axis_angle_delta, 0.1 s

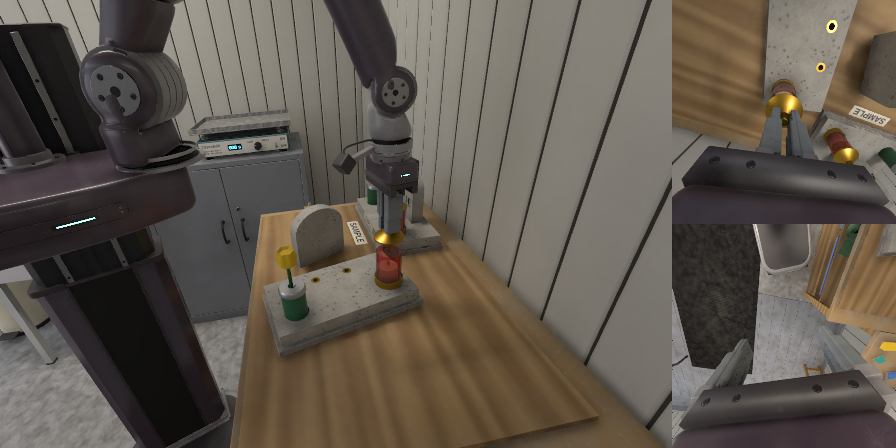R 344 -56 348, 0 0 -100, 0 100 0, 94. L 245 517 183, 0 0 -100, -98 18 0, 13. Base. Camera 635 205 460, -78 41 -48, 50 87 -7

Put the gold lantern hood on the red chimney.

right position: 0.0 0.0 0.0; rotation: 0.79 -0.61 0.04 0.1
left position: -0.1 0.1 -1.5; gripper: 0.8
base: 0.0 0.0 0.0
